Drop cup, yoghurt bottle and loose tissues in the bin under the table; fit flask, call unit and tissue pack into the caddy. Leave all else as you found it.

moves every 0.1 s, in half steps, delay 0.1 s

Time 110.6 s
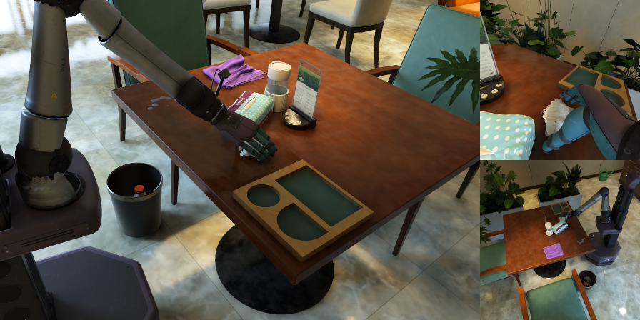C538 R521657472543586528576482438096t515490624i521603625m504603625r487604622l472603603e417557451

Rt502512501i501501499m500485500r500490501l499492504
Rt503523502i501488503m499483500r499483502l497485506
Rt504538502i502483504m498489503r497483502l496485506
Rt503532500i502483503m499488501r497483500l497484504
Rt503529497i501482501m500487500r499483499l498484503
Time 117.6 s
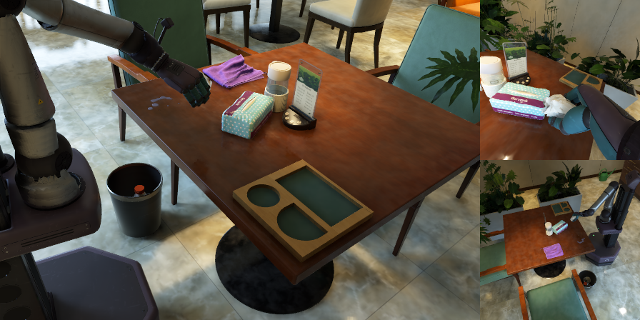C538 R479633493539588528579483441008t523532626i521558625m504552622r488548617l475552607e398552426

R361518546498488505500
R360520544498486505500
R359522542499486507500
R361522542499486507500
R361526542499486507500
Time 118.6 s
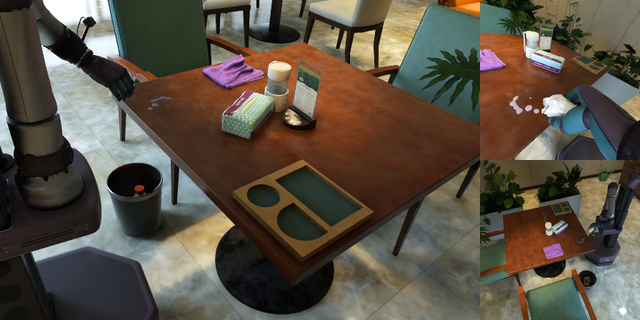C538 R423643512527591531590488458008t523532626i521558625m504552622r488548617l475552607e399552432

R385570556499482507500e480516602
R394578558499480507500
R407590561499480507500
R417598566500480504500
R433608568500480504500
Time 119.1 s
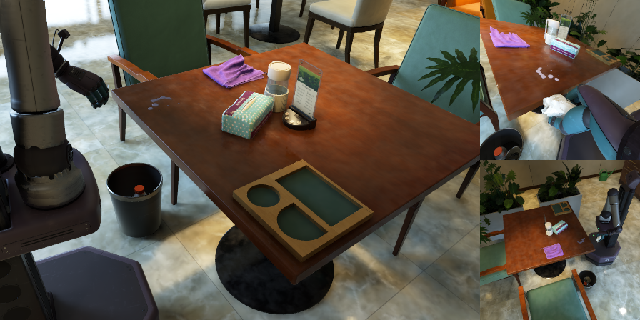C538 R401659524519593532595491470008t523532626i521558625m504552622r488548617l475552607e396556453

R445614569500480504500
R457620568501480506500
R468624568501480506500
R478628566500478504500e472576599
R487630566498474505500e474580592
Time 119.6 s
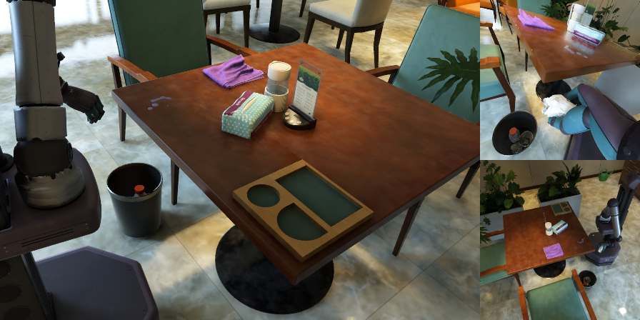C538 R390682539512593534598494483008t523532626i521558625m504552622r488548617l475552607e390567476

R497632564498472505500e478582586
R505632563499470507500
R514632559499468507500
R522632558499466507500
R532632556496464506500
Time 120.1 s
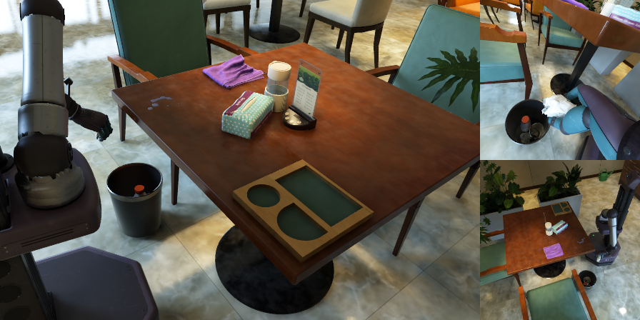C538 R390710552501594534600497503008t523532626i521558625m504552622r488548617l475552607e386584494

R540632553496462506500
R546630552496462506500e513598557
R549630549497462508500e516602552
R551630548497462508500
R549632544497464508500
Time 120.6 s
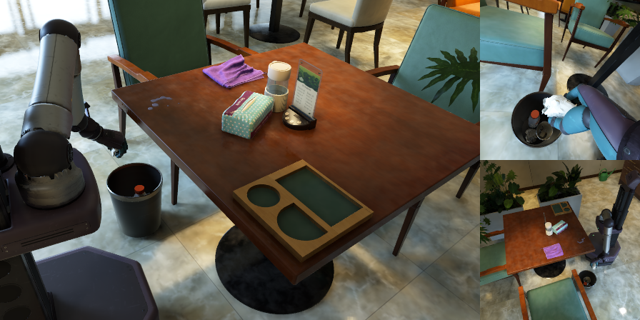C538 R397737563489595529596502528008t523532626i521558625m504552622r488548617l475552607e388604507

R545634540498468505500
R538636534498472505500
R527634523
R516632513501490502500
R506626504
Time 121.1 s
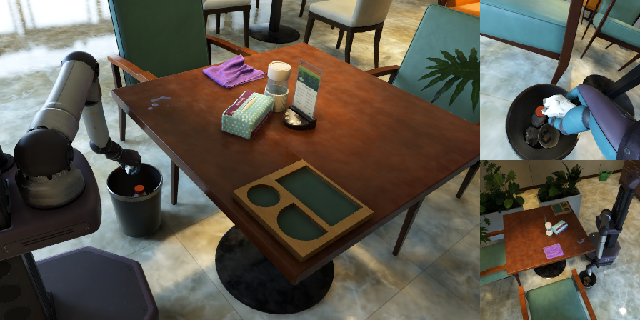C538 R404762569480595524589507546008t523532626i521558625m504552622r488548617l475552607e395628515

R504620500
R504604498
R502584499
R502552499
R500526500
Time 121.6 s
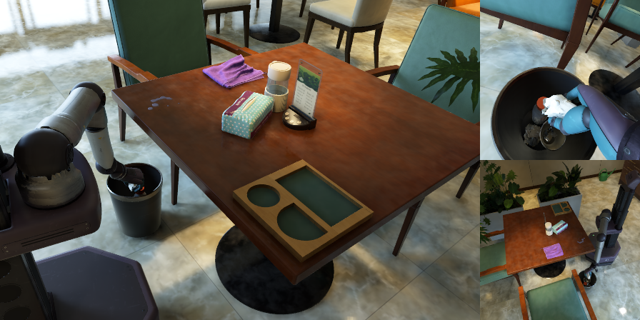C538 R404787570480595524588507547008t523532626i521558625m504552622r488548617l475552607e396652515

hold
hold
hold
hold
hold
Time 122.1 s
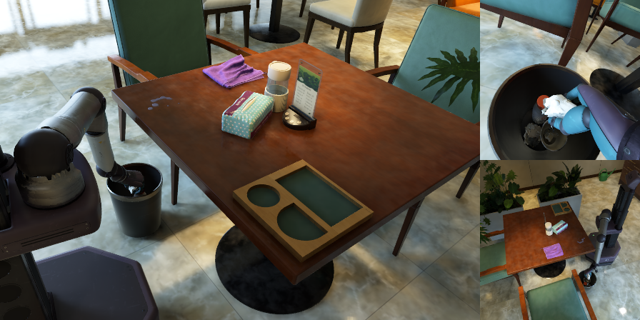C538 R404789570480595524588507547008t523532626i521558625m504552622r488548617l475552607e396656514

hold
hold
hold
R500498500
hold
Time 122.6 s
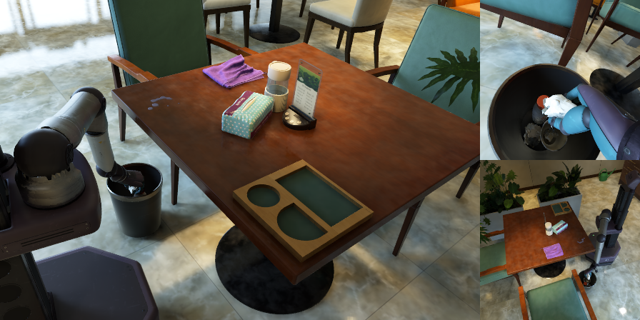C538 R404789570480595525588507547008t523532626i521558625m504552622r488548617l475552607e396656514

hold
hold
hold
hold
hold
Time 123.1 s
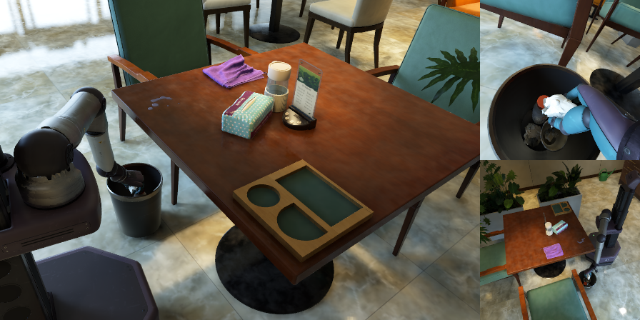C538 R404789570480595525588507547008t523532626i521558625m504552622r488548617l475552607e396656514

hold
Rt490447494i500553497m500545505r500557506l496546498
Rt489440491i500561493m501570498r499578496l497550496
Rt491447486i500551489m502560494r502551496
Rt499490497i500509497m501518496r501511496l502513494
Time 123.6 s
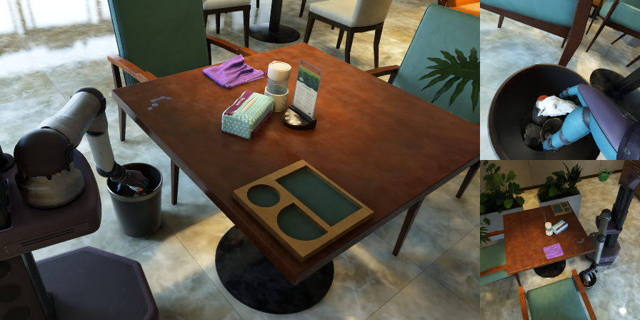C538 R404789570480595525588507547096t514483621i521610622m504607626r487611620l471597606e396656514

Rt502507503i500492504m499493502r500492503l501505497
Rt502512505i500489505m499488503r499494503
Rt501507503r500496502
hold
Rr500499500
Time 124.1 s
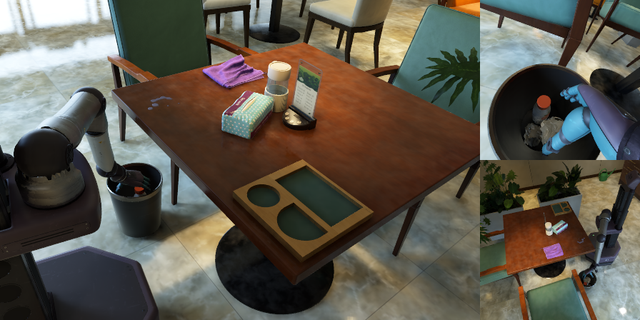C538 R404789570480595525588507547096t515487623i521606624m504607625r488607622l472605602e396656514

hold
hold
R502494499
R502482499e491486499
R502464499e491468499
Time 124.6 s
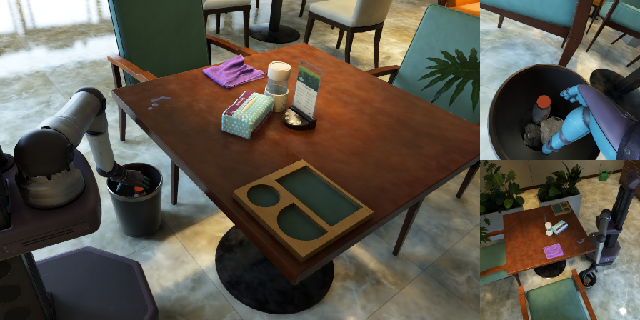C538 R405789570480595525588507547096t515487623i521606624m504607625r488607622l472605602e396656514

R500446500e493450499
R500434500e498436501
R499432498e501434502
R499438498e501440502
R499446498e500450500
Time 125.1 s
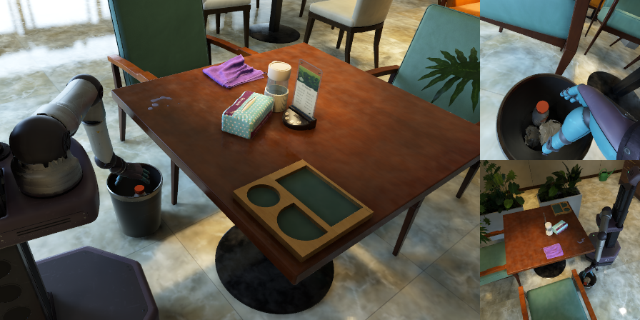C538 R405778570480595525588507547096t515487623i521606624m504607625r488607622l472605602e395646514

R499446498e500450500
R500446500e499450498
R500446500e499450498
R502456499e498460496
R499470498
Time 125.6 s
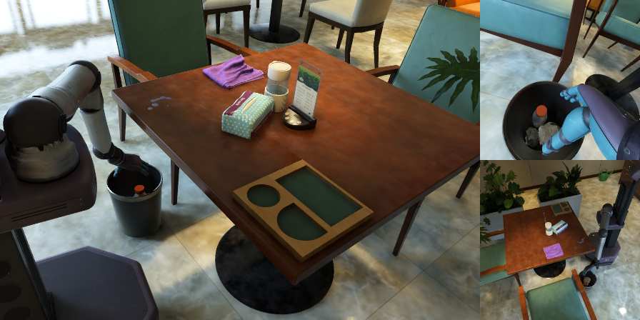C538 R405767570480595525588507547096t515487623i521606624m504607625r488607622l472605602e395635514

hold
R499494498
hold
hold
hold
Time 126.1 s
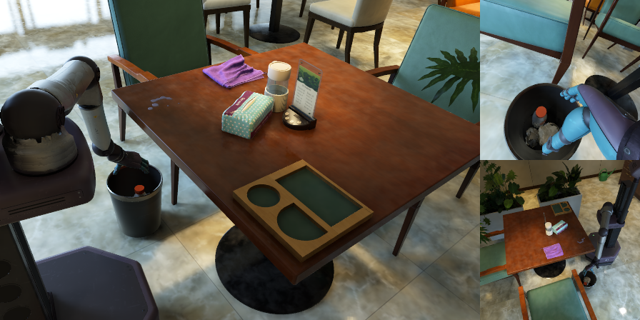C538 R405765570480595524588507547096t515487623i521606624m504607625r488607622l472605602e395631514

R487470495502490495500t500504501i500497501m500495500r500496500l500497502
R474440489505482491500t500505501i500495501m500494500r500495500l500496502
R456404484508470488500t500505501i500496501r500496500
R446382480509462485500t500506502i500497501m500499501r500498500l500498501
R440368477510458483500t500501500i500499500m500499500
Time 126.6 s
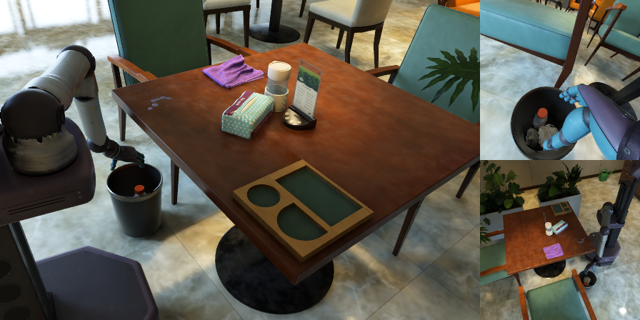C538 R400755569482595525583501556093t515493624i521601625m504601625r488602622l472601604e392624515

R438364476510456483500m500499500
R438362476512454482500
R438364476511454480500
R440362476511454480500
R444360476509454481500
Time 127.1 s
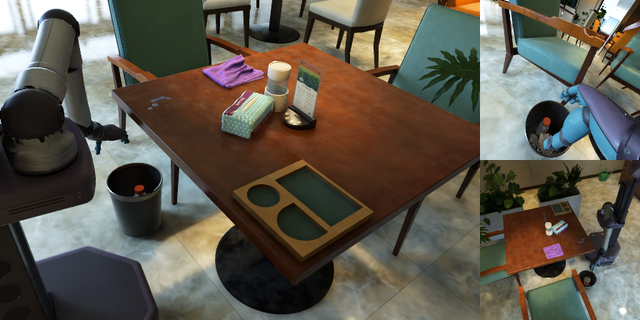C538 R388728565486595527561487578092t515493624i521600625m504600625r488601622l472600604e386599513

R453358476509454481500
R462356477507456480500e484374442
R474354479507456480500e493372431
R486352478504458479500e504370422
R504352479501462478500e520372413
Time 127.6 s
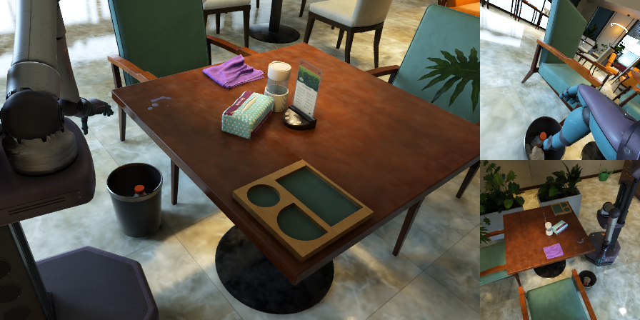C538 R380699560491595529531475592092t515493624i521600625m504600625r488601622l472600604e382574503

R521352478500464478500e533374403
R540356481497468477500
R556362483495472478500
R572370485493478479500
R586378487491482480500
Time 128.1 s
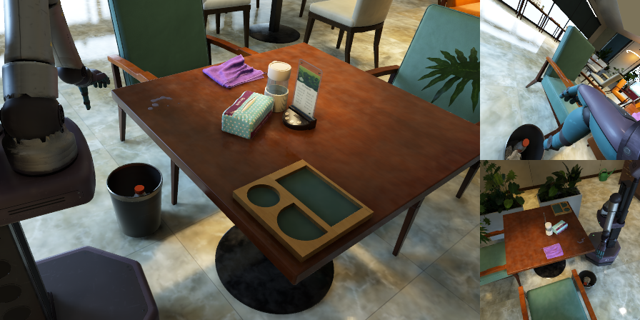C538 R385673557498596527506473596092t515493624i521600625m504600625r488601622l472600604e388549484

R597386487489486479500
R605392490487490479500
R610398492488494481500
R614400493487500484500
R617404494487504484500
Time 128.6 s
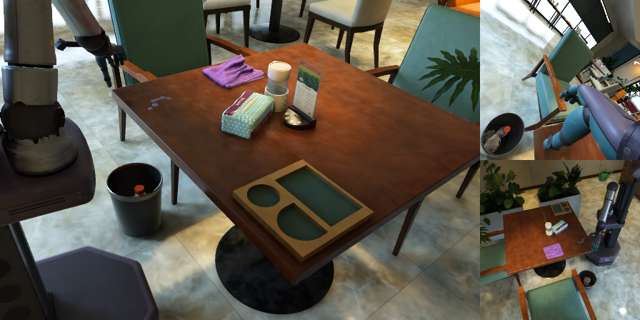C538 R406648554511598519493482598092t515493624i521600625m504600625r488601622l472600604e401535463

R620406495487510484500
R620412497487514486500
R622414496488518488500
R625418497486524488500
R627420498486528488500
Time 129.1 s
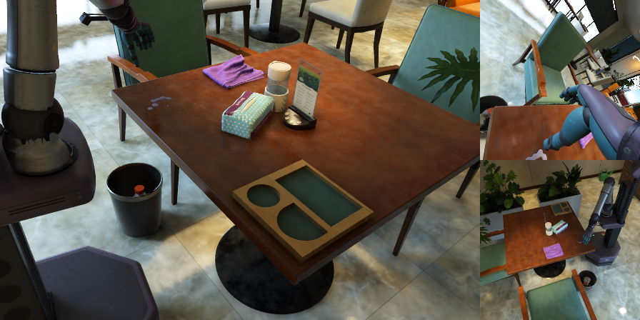C538 R431630554522597509499491600092t515493624i521600625m504600625r488601622l472600604e410531450

R631424501487532490500
R632428503487536490500
R633432502487542490500
R634436504488546492500
R636440503490548491500
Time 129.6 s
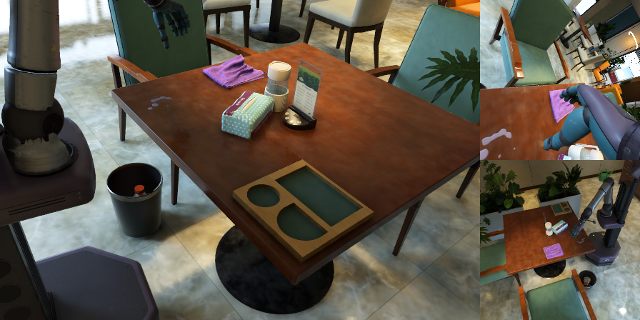C538 R458615554528596493523500597092t515493624i521600625m504600625r488601622l472600604e411532451

R638442502490548491500
R639446500489548489500
R640452497489548489500
R642458496489548489500
R645466493488548488500
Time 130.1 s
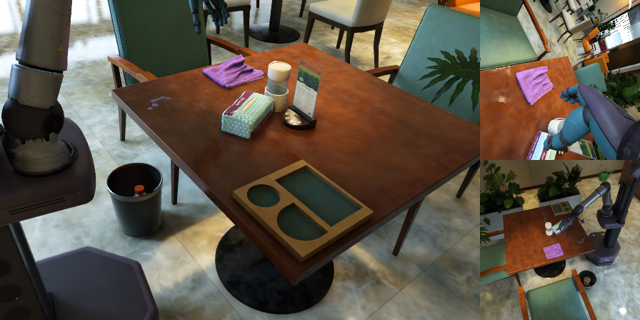C538 R486605554528593476555505584092t515493624i521600625m504600625r488601622l472600604e416537463

R645478488488548488500
R644492482489546485500
R641512475489544485500
R638532467490542482500
R631550462490538482500
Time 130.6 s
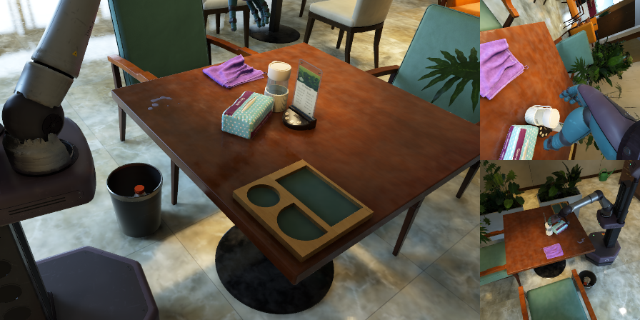C538 R516602550525588460579505561092t515493624i521600625m504600625r488601622l472600604e428551479

R621562457492534482500
R590570457495524487500
R559568460
R528548473498504496500
R510526483
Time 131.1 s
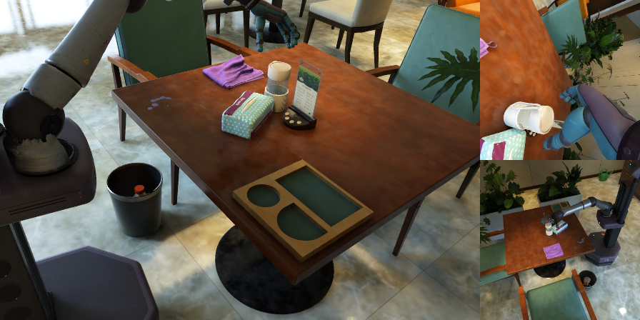C538 R536615542524584451589500545092t515493624i521600625m504600625r488601622l472600604e439565488

hold
hold
hold
R499498498
hold
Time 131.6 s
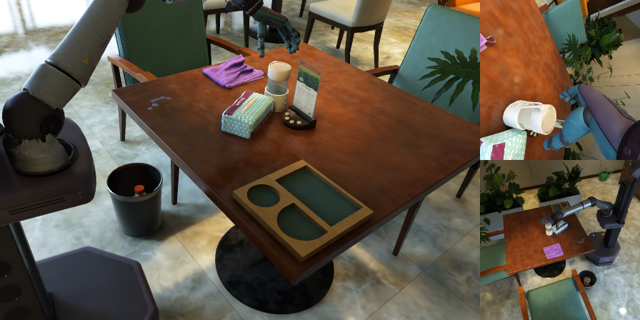C538 R536617541524584451589500545092t515493624i521600625m504600625r488601622l472600604e439565488

Rt500499500i501502500m500501500r500492500l500498501
Rt500497499i502504499m501503500r500464494l501481505
Rt500495499i502504499m502505500r501446472l505451496
Ri502503499m502505500r503453449l507443470
Rl505464452
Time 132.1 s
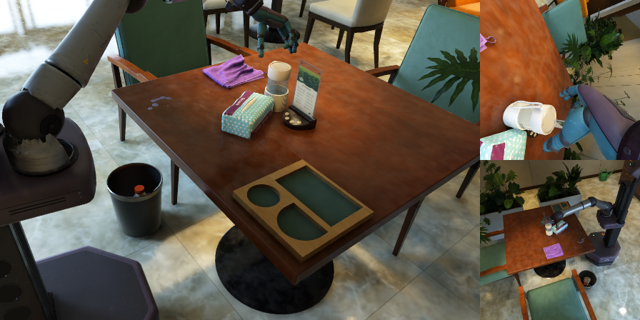C538 R536617541524584451589500545096t515489623i523604624m506604625r489552603l476561606e439565488

Rt500499500r501495479l502489465
Rr500500493l500501484
Rr500501496
Rr500501496l500501497
R501508493r500500498
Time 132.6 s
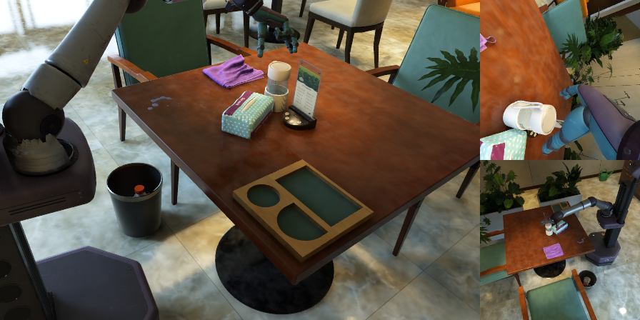C538 R536617541524584451589500545096t515488623i524605624m506606625r490540568l479539561e439565488

R505526485r500500499
R510542476
R510550472
R511548474
R510544476
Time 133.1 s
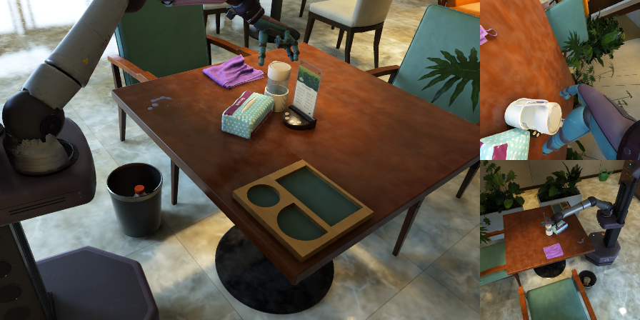C538 R538623539524584451589500545096t515488623i524605624m506606625r490540566l479539560e439565487

R507534482
R505522485
R501508493
hold
hold
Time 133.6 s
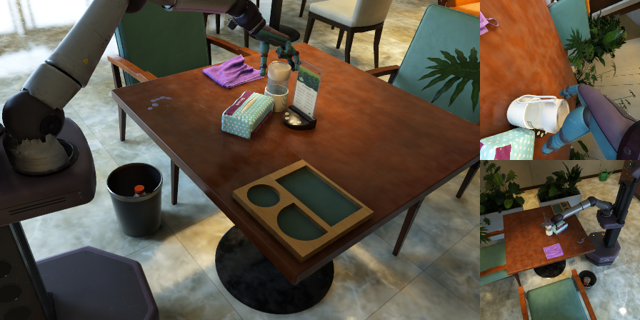C538 R539630536524584451589500545096t515488623i524605624m506606625r490540566l479539560e439565487

hold
hold
R498498496
hold
hold
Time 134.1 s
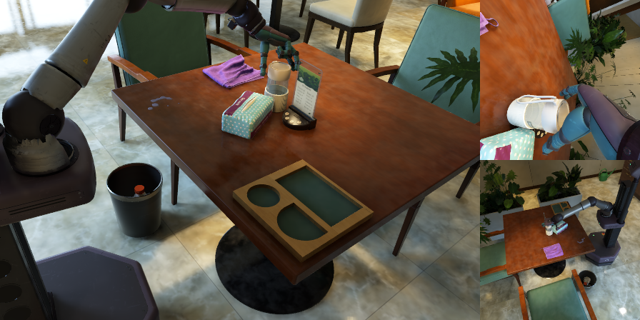C538 R539630536524584451589500545096t515488623i524605624m506606625r490540566l479539560e439565487

R498498496
hold
hold
hold
Rt500512501i500484501m500488500
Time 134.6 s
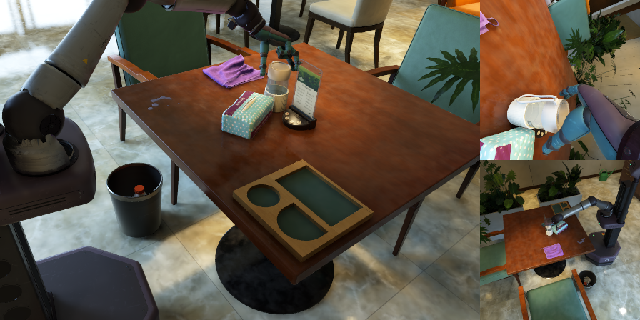C538 R539630535524584451589500545096t515488623i524605624m506606625r490540566l479539560e439565487

hold
Rt500514501i500487500m500488500
Rt500510500i500488500m500488500
Rt500508500i500487500m500488500
Rt500507500i500501500m500488500
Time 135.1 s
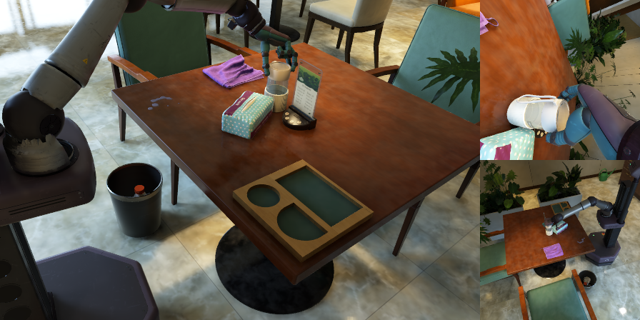C538 R539629535525584451589500545067t515505625i524586625m506588625r490540566l479539560e439565487

Rt500499500i500499500m500496500
Rt500511500i499494500r500500499l500500499
Rt501522499i499487499m500491498r500500497l500500497
Rt501531497i499484499m500487497
Ri499484499r500500497l501501497
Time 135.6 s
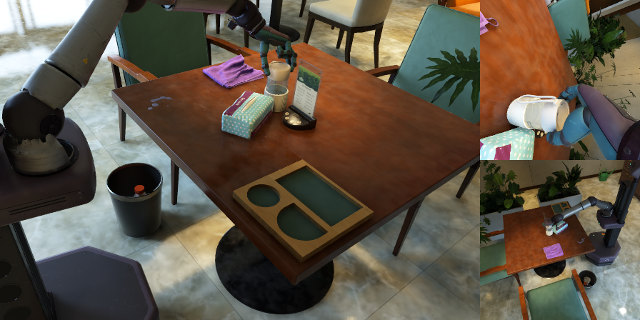C538 R539630535525584451589500545064t515506625i524585625m506584625r490540564l478539558e439565487

Rt501530496i499482498m500485497r500500497
Rt502530496r500500497l501501498
Rr500500497l500500498
hold
Rr500501497l500500498
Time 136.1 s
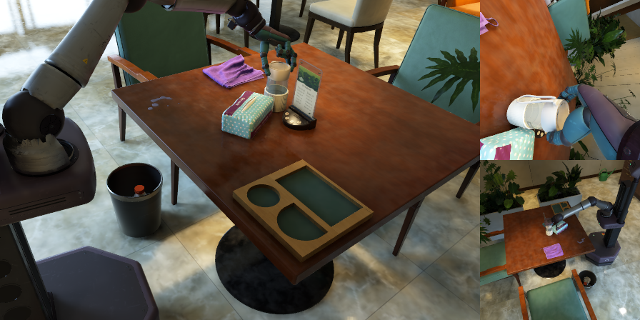C538 R539630535525584451589500545063t515506625i524585625m507584625r490540560l479540554e439565487

hold
hold
R498470496r500501499l500501498
R498440496
R495398493502496499500
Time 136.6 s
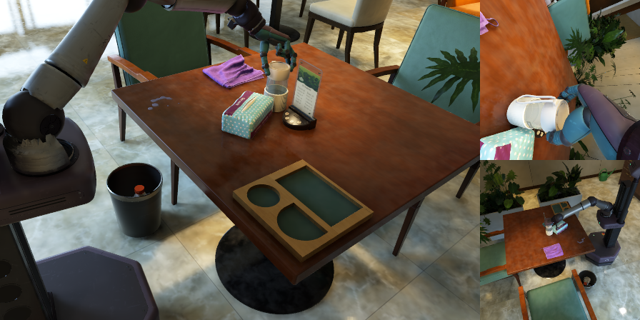C538 R539628535524584451589500545063t516506625i525585625m507584625r490541557l478541552e439565487

R491374489502488499500m499486497r499501499
R481362482500478500500
R474364470500466500500
R470380445500462500500
R469398417500460500500
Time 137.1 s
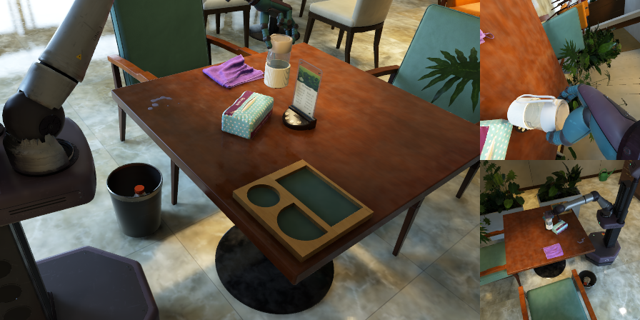C538 R537604533531584455583500556063t516506625i524585625m506584625r490542556l478541551e436554479

R473422390500466500500
R477442373500472500500
R482458364500480500500
R484470359500484500500
R487478358500488500500
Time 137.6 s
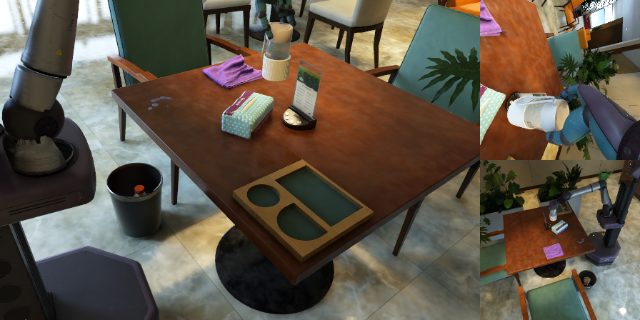C538 R532591510540584462569500572063t516506625i524585625m506584625r490542556l478541551e426537456

R488484355500490500500
R489488357501490502500
R488492355501492502500
R487496358500492500500
R487502356500494500500
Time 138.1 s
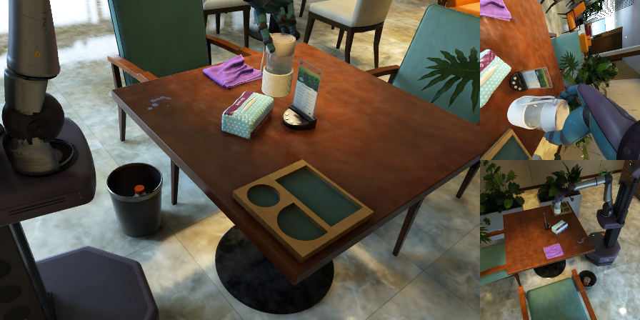C538 R530589482542584465563500577063t516506625i524585625m506584625r490542556l478541551e416530439

R485510358500494500500
R485516358
R484526361
R483534364500498500500
R480548367500500500500t500530495r500501499
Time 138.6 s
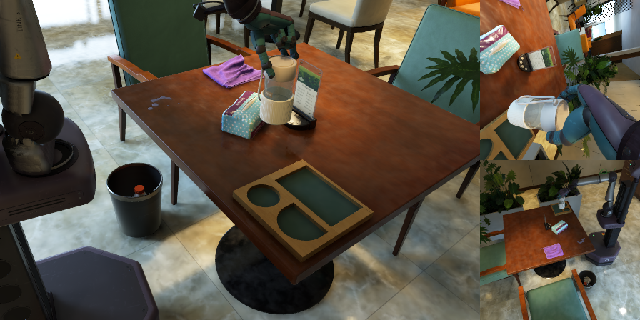C538 R528592453543584467561500579063t516506625i524585625m506584625r490542556l478541551e407528430

R478558372
R477570379500504500500
R479580389
R481594410
R487602434498502501500
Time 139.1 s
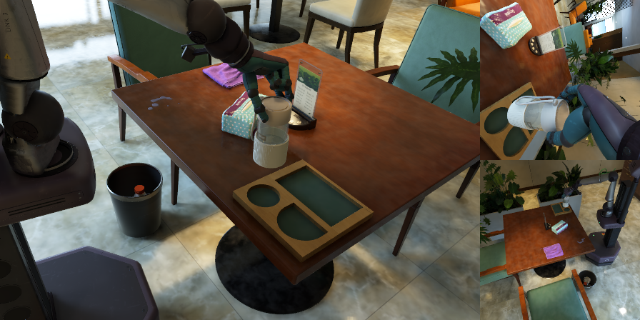C538 R524606429543584467562499579063t515506624i524585625m506584625r490543556l478542551e405528428

R491594463
R494576481
R497546493
R497522497
hold
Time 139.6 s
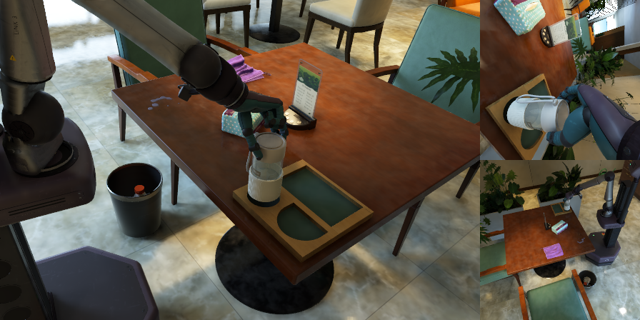C538 R523622422542584466562500578063t515506624i524585625m506584625r490543556l478542551e413529427

hold
hold
hold
hold
R498498501
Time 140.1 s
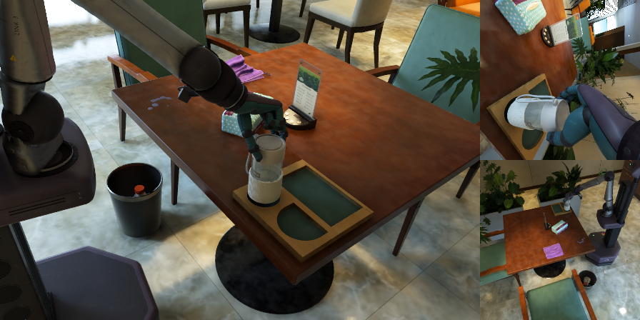C538 R523623422542584466562500578063t515506624i524585625m506584625r490543556l478542551e413529427

hold
hold
R498496501
hold
hold
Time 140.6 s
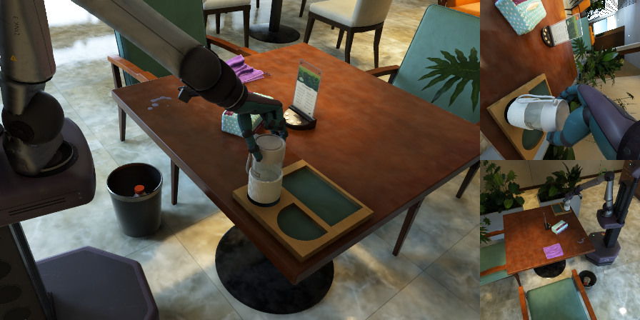C538 R523623423542584466562500578063t515506624i524585625m506584625r490543556l478542551e413529427

hold
hold
hold
R498504501502500499500
R500512500504500498500
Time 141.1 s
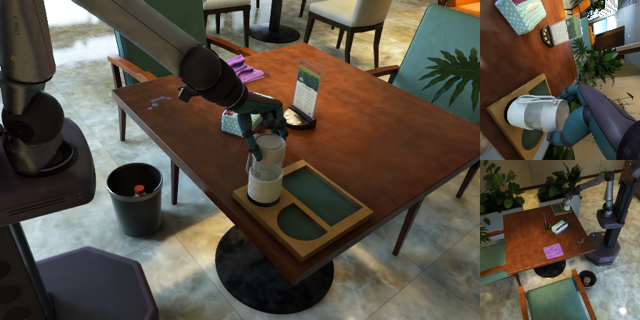C538 R523623423542584466562500578063t515506624i524585625m506584625r490543556l478542551e413529427

R500516500t502530496i498483498m500486497
R500516500
R498512501
R498512501
R497510499
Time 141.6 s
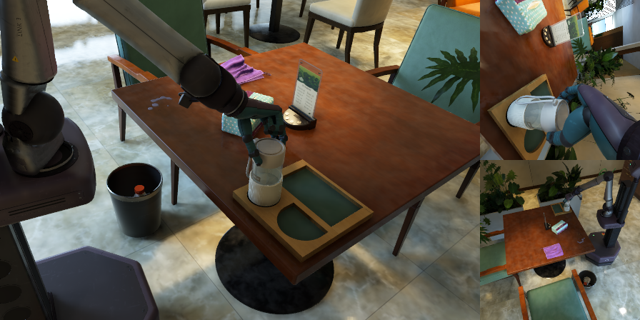C538 R523626423543584467562499578063t515506624i524585625m507584625r490543556l478542551e415529426

R497510499
hold
hold
hold
R497500499
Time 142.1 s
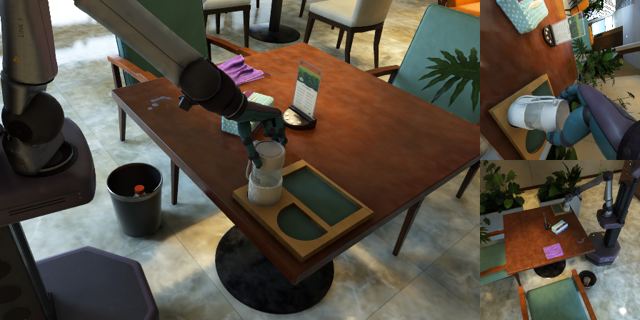C538 R523627423543584467562499578063t515506624i524585625m507584625r490543556l478542551e416530426

hold
hold
R499502498t501516500i499491500m500493499
Rt501500500i500499500m500499500
Rt500498500i500502500m500502500
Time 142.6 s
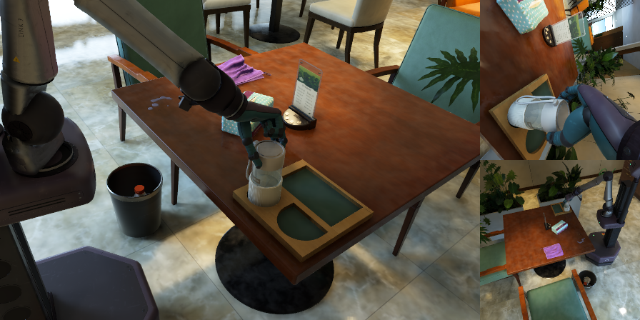C538 R523628423543584467562499578064t515505624i524585625m506584625r490543556l478542551e416530426

Rt500496500i500504500m500504500
Rt501491500i500510500m500510500r500499502l500499501
Rt501486499i500515500m500519499r500497503l501498505
R497498499t500490499i500511500r500498506l500499504
Rt500496500i500505500m500507500r500499504l500499503
